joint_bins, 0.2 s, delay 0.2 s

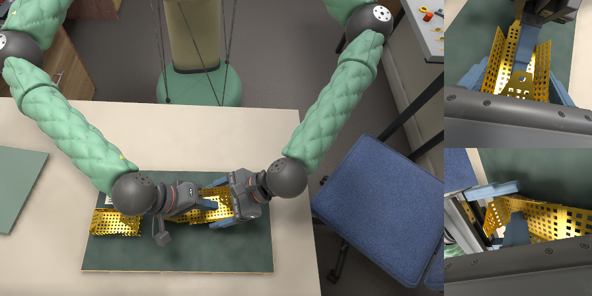R joints 71 31 -76 73 -64 58 -152, 949 -36 42, 2 77 -64, -1 -64 -77, 0. L joints 75 26 -83 70 120 -54 117, 949 -35 39, -1 -77 -64, -100 1 0, 86. Torso joints 566. Camera 1158 -60 723, -47 9 -88, 14 99 3

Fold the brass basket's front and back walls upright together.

129 128 128 129 128 128 129 0 128 128 128 128 128 128 128 131 128
